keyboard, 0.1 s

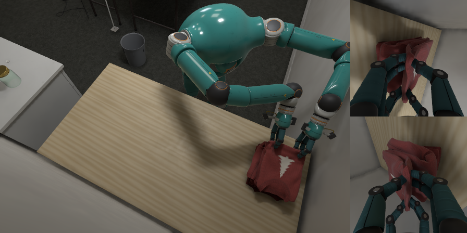R 446 830 280, -10 72 -69, 27 69 67, 5, tips 0 -12 144, 12 10 145, -12 10 145. L 536 826 237, -26 72 -64, -27 -69 -67, 4, tips 0 11 145, 12 -9 146, -12 -11 146. Base. Camera 950, 1 90 44, 100 -1 0

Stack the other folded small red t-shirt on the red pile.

R> d1 f6 w2 x5 L> d1 f6 w2 x4
